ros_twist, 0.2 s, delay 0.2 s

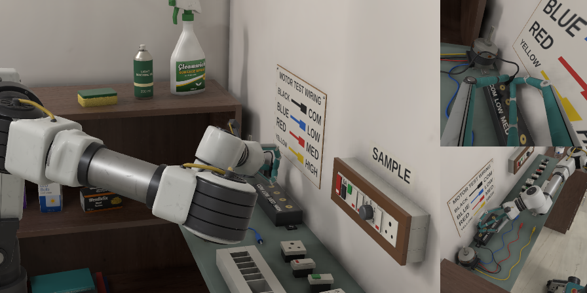R 668 39 88, 71 54 -45, 64 -77 8, 5, tips 0 -18 198, 2 2 197, -6 1 199. Camera -2 -1329 673, 34 88 -33, 93 -35 2

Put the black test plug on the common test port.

twist: {linear: {x: 0.001, y: 0.003, z: -0.021}, angular: {x: 0.00, y: 0.00, z: 0.00}}
gripper: {position: 0.010}
thumb: {thumb_x: 0.000, thumb_y: 0.000, thumb_z: 0.000}
index: {index_x: 0.000, index_y: 0.000, index_z: 0.000}
middle: {middle_x: 0.000, middle_y: 0.000, middle_z: 0.000}
